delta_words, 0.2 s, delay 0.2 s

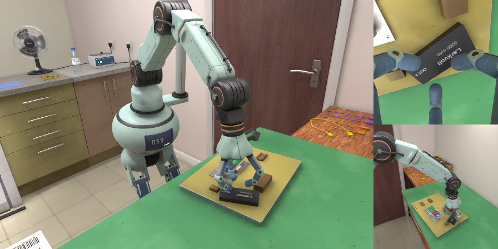R 118 433 574, 8 99 -13, 13 -14 -98, 42, tips 0 -29 134, 25 15 134, -25 14 134. Camera 487, -2 40 92, 100 5 0

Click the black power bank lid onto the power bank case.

R right 3 near 15 tipaway 8 cw 22 tipleft 2 open 37t500482513i517510513m483510512
